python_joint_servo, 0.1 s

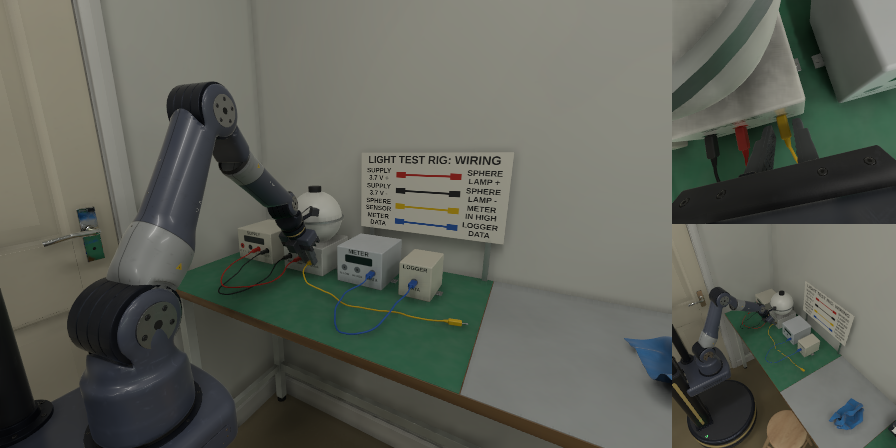R joints -11 38 88 -12 26 20, 619 84 61, 50 0 -87, 0 -100 0, 25. Torso joints 433. Base. Camera -133 -486 412, 82 51 -24, 53 -85 -2
arm.servo_j([-0.185, 0.658, 1.531, -0.213, 0.450, 0.355])
arm.gripper.move(0.025)
torso.move(0.433)
base.move(0.000, 0.000, 0.000)

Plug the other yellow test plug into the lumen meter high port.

arm.servo_j([-0.187, 0.621, 1.556, -0.211, 0.462, 0.354])
